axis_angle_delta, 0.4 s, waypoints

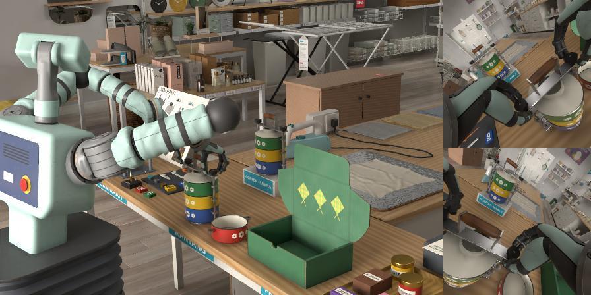R 501 -174 187, 7 19 -98, 93 -37 0, 30, tips 12 18 104, 17 61 106, 3 61 105. L 526 -32 186, -7 -20 -98, -95 30 1, 31, tips 13 -18 104, 18 -61 106, 3 -61 105. Base. Camera -775 -1477 812, 68 67 -29, 69 -72 -4

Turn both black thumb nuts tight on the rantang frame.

right position: 0.1 -0.2 0.0; rotation: 0.01 0.00 1.00 44.4; gripper: 2.4; thumb: 0.0 0.4 0.0; index: 0.0 -0.4 -0.1; middle: 0.0 -0.1 0.0
left position: 0.2 -0.2 0.0; rotation: 0.01 -0.01 1.00 44.1; gripper: 2.4; thumb: 0.0 -0.3 -0.1; index: 0.0 0.4 -0.1; middle: 0.0 0.2 0.0
base: 0.0 0.0 0.0
